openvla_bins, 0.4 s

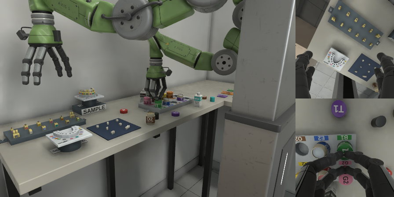R 37 -7 960, 0 97 26, -71 18 -68, 1, tips 18 -10 144, 18 7 144, -18 7 144, -18 -7 144. L -302 -68 625, 0 97 26, 23 -25 94, 126, tips 18 74 147, 18 -74 147, -18 -74 147, -18 74 147. Base. Camera 304, 1 -97 -26

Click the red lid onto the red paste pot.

105 114 118 128 128 128 34 128 123 129 128 136 130 128 137 131 128 119 130 128 128 129 128 128 128 255 128 128 128 128 128 128 128 128 128 128 128 128 128 128 128
